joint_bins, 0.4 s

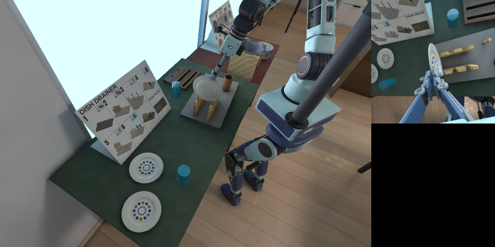R joints 32 46 107 132 124 -55 64, 251 320 286, 8 31 -95, 65 -74 -19, 4. Torso joints 405. Base. Camera -308 780 796, 55 -33 -77, -46 -89 4

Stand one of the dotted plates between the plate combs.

121 128 106 139 112 149 136 0 128 128 128 128
